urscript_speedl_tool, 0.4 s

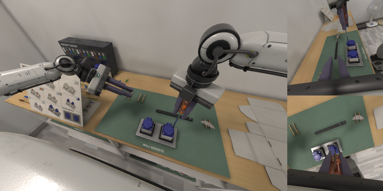R 146 330 205, 0 100 0, 69 0 -72, 25. L -67 330 322, 83 55 0, -12 19 -97, 20. Base. Camera 545, 0 74 68, 100 0 0

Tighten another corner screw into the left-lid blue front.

speedl(in_tool([0.000, 0.000, 0.023, -0.01, 0.01, -0.30]), a=5) # right
rq_move(255) # right
speedl(in_tool([0.000, 0.000, 0.000, 0.00, 0.00, 0.00]), a=5) # left
rq_move(215) # left
set_base([0.000, 0.000, 0.000])
